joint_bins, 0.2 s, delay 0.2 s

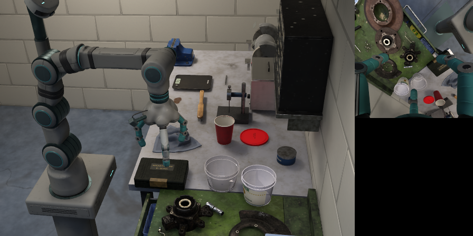R joints 8 -2 2 86 0 94 -116, 456 -136 370, 0 -1 -100, -29 96 -1, 135, tips 0 -82 179, 65 38 179, -65 38 179. Camera 729 -1284 1236, -16 83 -54, 99 16 -5

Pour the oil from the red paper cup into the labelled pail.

109 130 131 129 128 122 122 164 128 129 128 125 127 128 131 127 128
